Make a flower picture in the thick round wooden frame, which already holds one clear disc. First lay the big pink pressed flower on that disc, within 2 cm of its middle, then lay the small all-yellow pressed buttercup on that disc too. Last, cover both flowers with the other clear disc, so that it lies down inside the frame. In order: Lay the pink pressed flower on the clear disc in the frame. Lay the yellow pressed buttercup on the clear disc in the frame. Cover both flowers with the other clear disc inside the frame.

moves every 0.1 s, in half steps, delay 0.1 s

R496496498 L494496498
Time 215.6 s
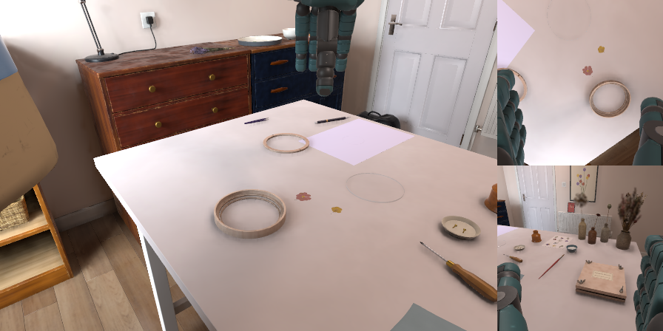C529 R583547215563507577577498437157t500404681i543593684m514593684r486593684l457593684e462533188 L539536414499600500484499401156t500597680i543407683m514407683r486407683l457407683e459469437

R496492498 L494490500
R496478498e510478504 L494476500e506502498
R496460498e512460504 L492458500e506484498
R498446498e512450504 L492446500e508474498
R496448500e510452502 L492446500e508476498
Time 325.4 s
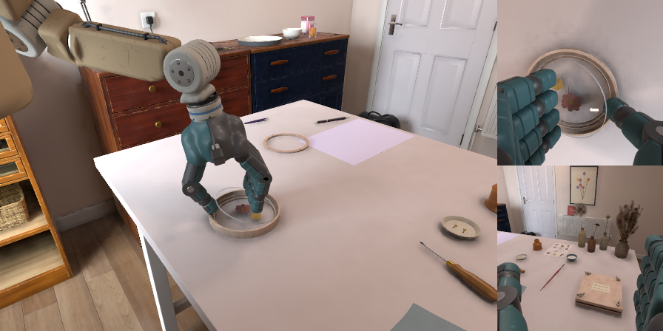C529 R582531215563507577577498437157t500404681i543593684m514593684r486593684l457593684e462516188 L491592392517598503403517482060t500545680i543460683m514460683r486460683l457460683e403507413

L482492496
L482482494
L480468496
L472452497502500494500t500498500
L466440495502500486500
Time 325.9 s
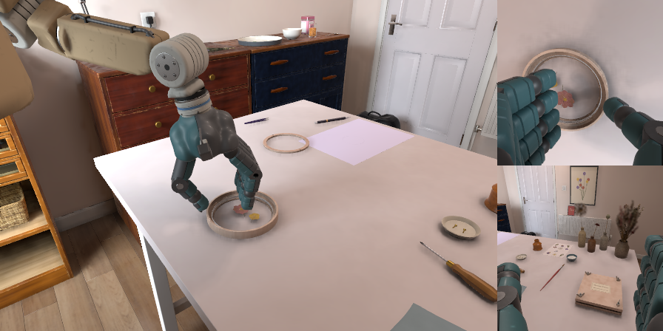C529 R583531215563507577577498437157t500404681i543593684m514593684r486593684l457593684e462516188 L487588391517598503403518482060t500545680i543460683m514460683r486460683l457460683e400502415

L460434491504500480500
L460436491504500478500
L466448491504500480500
L478462494502500484500
L490478498
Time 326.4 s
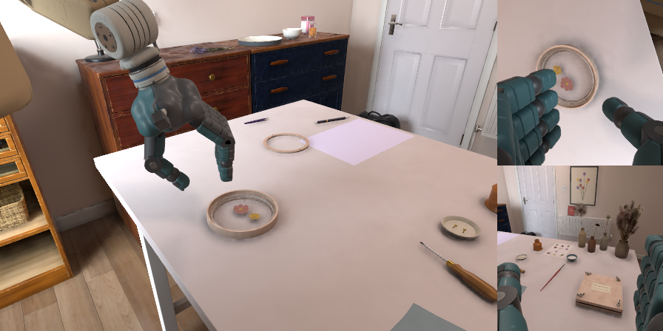C529 R582531215563507577577498437157t500404681i543593684m514593684r486593684l457593684e462516188 L478573389533594506408534483058t500544681i543460683m514460683r486460683l457460683e389480423

L496492498
hold
hold
hold
hold
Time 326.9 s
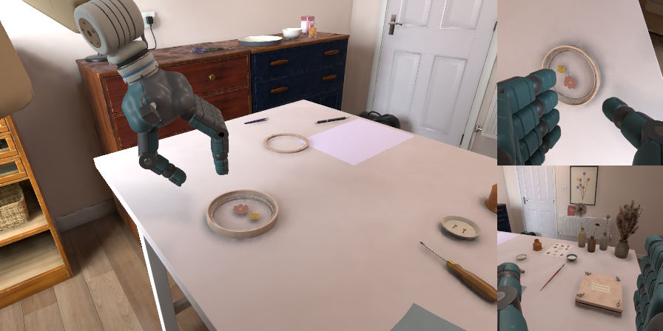C529 R583531215563507577577498437157t500404681i543593684m514593684r486593684l457593684e462516188 L477570389537593507409537483058t500544681i543460683m514460683r486460683l457460683e388476423

hold
hold
hold
hold
hold
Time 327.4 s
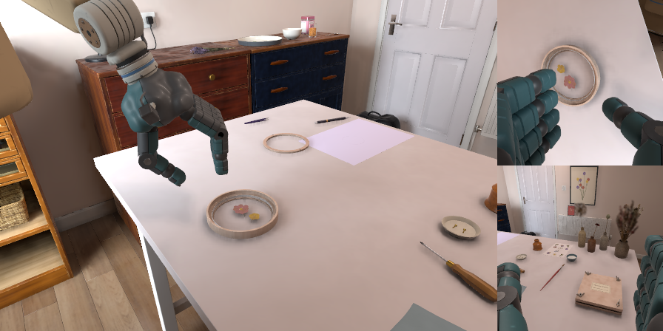C529 R583531215563507577577498437157t500404681i543593684m514593684r486593684l457593684e462516188 L477570389536593507409537483058t500544681i543460683m514460683r486460683l457460683e388476423

hold
hold
hold
hold
hold
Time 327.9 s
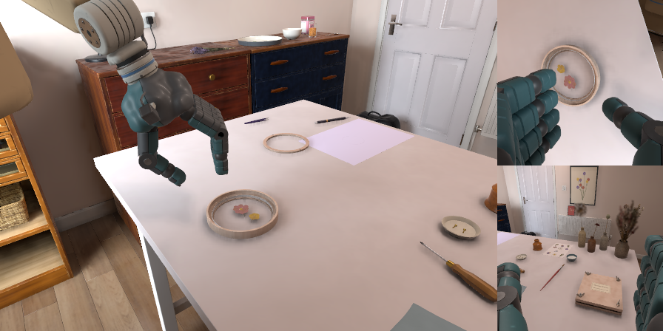C529 R583531215563507577577498437157t500404681i543593684m514593684r486593684l457593684e462516188 L477570389536593507409537483058t500544681i543460683m514460683r486460683l457460683e388476423

done
